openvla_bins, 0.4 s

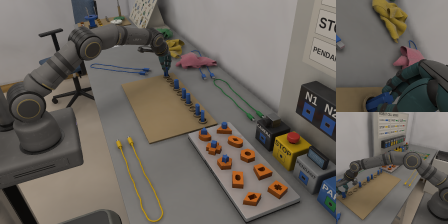R -9 -203 1331, 7 82 56, 42 -54 73, 11, tips 13 27 104, 20 52 105, 6 50 105. Base. Camera 635, -7 -82 -56

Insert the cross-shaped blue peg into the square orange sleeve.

127 117 121 128 128 128 0 128 128 128 128 128 128 128 128 128 128 128 128
